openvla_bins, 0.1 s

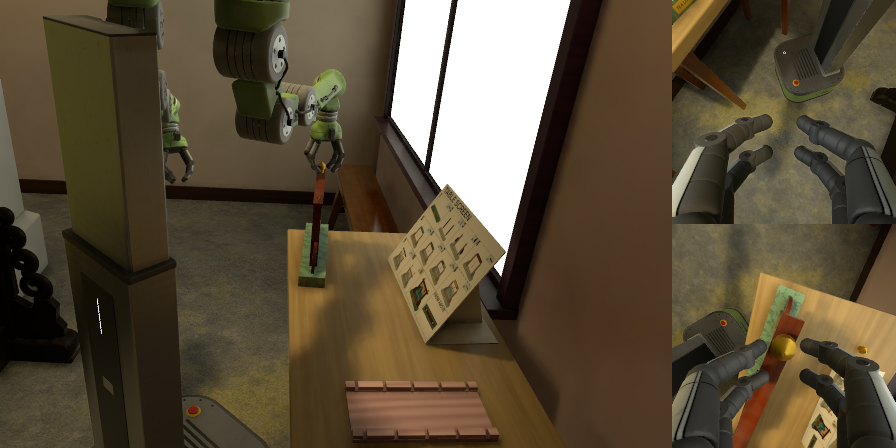R -38 -178 1686, -8 90 43, 92 -10 38, 33, tips 18 -25 147, 18 24 147, -18 25 147, -18 -25 146. L -526 -154 1808, 19 98 -3, -87 15 -47, 24, tips 19 20 146, 18 -20 147, -18 -20 146, -18 20 147. Base. Camera 842, 8 -90 -43

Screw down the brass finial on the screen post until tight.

128 128 128 128 128 128 47 128 129 128 128 127 128 128 127 128 128 129 128 128 128 128 128 128 128 48 128 128 128 128 128 128 128 128 128 128 128 128 128 128 128
